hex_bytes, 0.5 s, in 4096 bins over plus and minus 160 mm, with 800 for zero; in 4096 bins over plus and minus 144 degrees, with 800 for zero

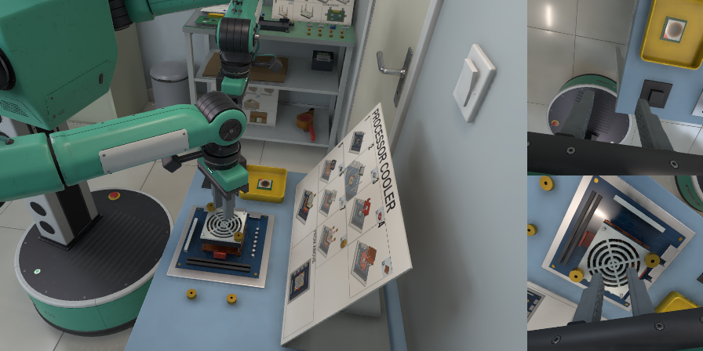R -57 563 549, 0 100 -1, -58 1 82, 27. L -48 536 835, -1 100 -1, -13 -1 -99, 48. Camera 675, 3 66 76, 100 -4 0

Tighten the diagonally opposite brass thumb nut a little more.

7EE99C8088017FD4BCC0D8008008008008008008F4
